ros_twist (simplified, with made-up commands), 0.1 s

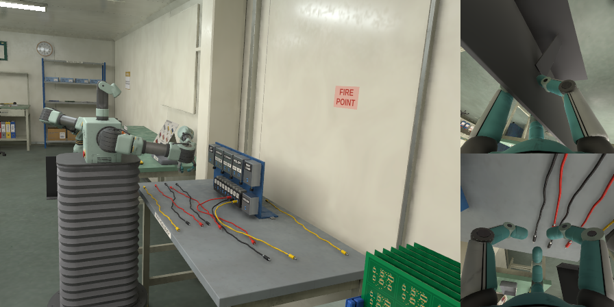R 491 34 120, 4 15 -99, -95 30 1, 34, tips 0 -25 133, 21 12 133, -22 13 133. L -64 678 51, -2 25 -97, 3 -97 -25, 0, tips 0 7 146, 5 -6 146, -4 -6 145. Base. Camera -179 -2113 650, 40 90 -18, 91 -40 6

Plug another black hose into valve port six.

right_twist: {linear: {x: -0.025, y: 0.176, z: 0.005}, angular: {x: -0.08, y: 0.03, z: 0.63}}
right_gripper: {position: 0.035}
right_thumb: {thumb_x: 0.000, thumb_y: 0.000, thumb_z: 0.000}
right_index: {index_x: 0.000, index_y: 0.000, index_z: 0.000}
right_middle: {middle_x: 0.000, middle_y: 0.000, middle_z: 0.000}
left_twist: {linear: {x: 0.000, y: 0.000, z: 0.000}, angular: {x: 0.00, y: 0.00, z: 0.00}}
left_gripper: {position: 0.057}
left_thumb: {thumb_x: 0.000, thumb_y: 0.000, thumb_z: 0.000}
left_index: {index_x: 0.000, index_y: 0.000, index_z: 0.000}
left_middle: {middle_x: 0.000, middle_y: 0.000, middle_z: 0.000}
cmd_vel: {linear: {x: 0.000, y: 0.000}, angular: {z: 0.00}}
